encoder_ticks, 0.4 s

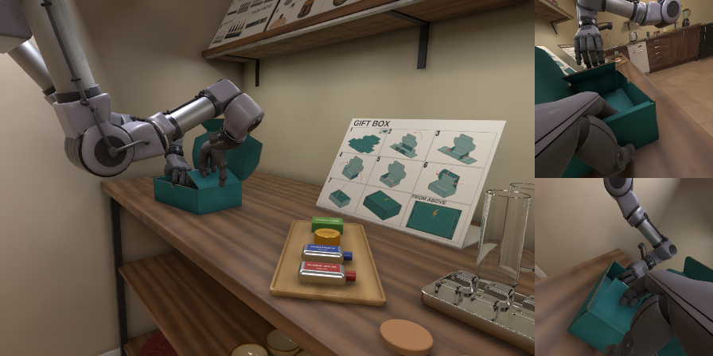R joints 10 -3 105 47 -99 -73, 462 -104 103, 13 21 -97, 6 97 22, 63, tips 15 9 124, 24 82 126, 5 91 125, -15 89 121, -38 94 107. L joints 32 0 56 46 -106 -78, 469 137 20, -37 -12 -92, 2 99 -14, 7, tips 17 -37 122, 21 -58 125, 5 -59 124, -12 -57 119, -31 -61 109. Torso joints 658. Base. Camera -101 -837 266, 72 67 -18, 69 -73 1
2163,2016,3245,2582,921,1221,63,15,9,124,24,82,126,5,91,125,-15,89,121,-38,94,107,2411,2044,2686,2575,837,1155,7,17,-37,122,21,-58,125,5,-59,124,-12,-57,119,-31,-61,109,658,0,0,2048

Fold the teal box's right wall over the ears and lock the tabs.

2178,1976,3185,2540,908,1170,49,15,15,124,23,73,125,5,83,125,-14,81,121,-37,87,110,2415,2046,2632,2577,847,1159,0,17,-44,120,21,-57,125,5,-58,124,-13,-75,126,-31,-61,109,657,0,0,2048
